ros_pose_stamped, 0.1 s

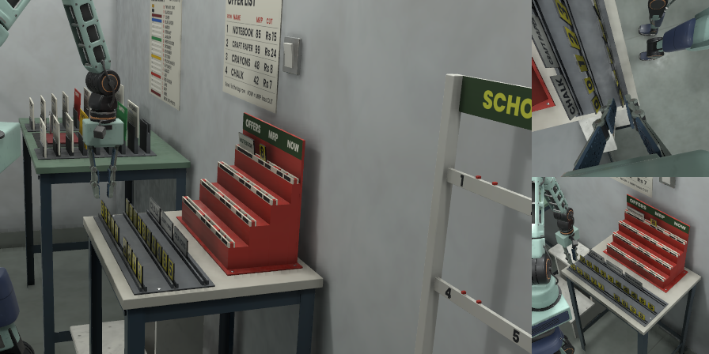R 268 311 73, 0 0 -100, -96 -29 0, 21. Base. Camera 509 -1495 572, 10 97 -24, 99 -9 5
pose: {position: {x: 0.2679, y: 0.3108, z: 0.0734}, orientation: {x: 0.804, y: -0.594, z: 0.001, w: 0.001}}
gripper: {position: 0.0210}
base: {forward: 0.0000, left: 0.0000, turn_left: 0.000}

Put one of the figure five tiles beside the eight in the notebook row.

pose: {position: {x: 0.2666, y: 0.3135, z: 0.0664}, orientation: {x: 0.804, y: -0.594, z: -0.001, w: 0.005}}
